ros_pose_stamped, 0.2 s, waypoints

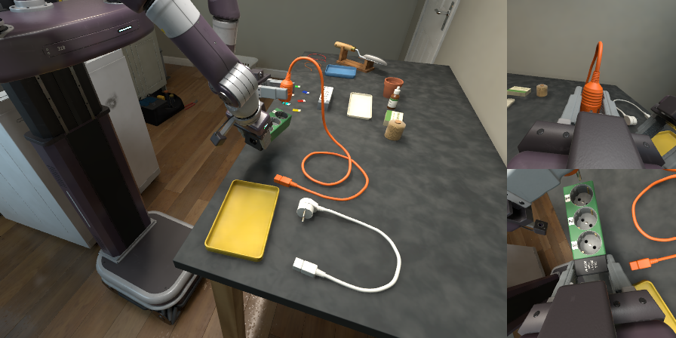R 493 99 961, -6 52 -85, 97 -15 -16, 55. L 528 221 1048, 99 -10 11, -10 -99 1, 36. Camera 745 -439 1362, -33 68 -65, 90 43 0
right_pose: {position: {x: 0.4927, y: 0.0987, z: 0.9608}, orientation: {x: -0.745, y: -0.610, z: -0.145, w: 0.228}}
right_gripper: {position: 0.0546}
left_pose: {position: {x: 0.5276, y: 0.2210, z: 1.0476}, orientation: {x: 0.666, y: -0.029, z: 0.744, w: 0.041}}
left_gripper: {position: 0.0359}

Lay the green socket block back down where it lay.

right_pose: {position: {x: 0.4797, y: 0.0975, z: 0.9005}, orientation: {x: -0.770, y: -0.582, z: -0.205, w: 0.163}}
right_gripper: {position: 0.0445}
left_pose: {position: {x: 0.5213, y: 0.2218, z: 1.0432}, orientation: {x: 0.763, y: -0.008, z: 0.646, w: 0.019}}
left_gripper: {position: 0.0000}
